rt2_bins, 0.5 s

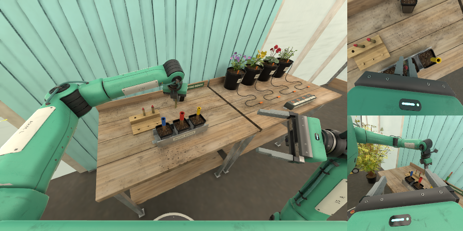R 358 -259 352, 34 94 -7, 88 -30 37, 110. L 673 -16 236, 41 -8 -91, -20 -98 -1, 11. Camera 138 -1 623, 72 0 -69, 0 -100 0

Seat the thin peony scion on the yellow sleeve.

0 128 128 128 128 128 128 0 112 45 144 127 128 149 236
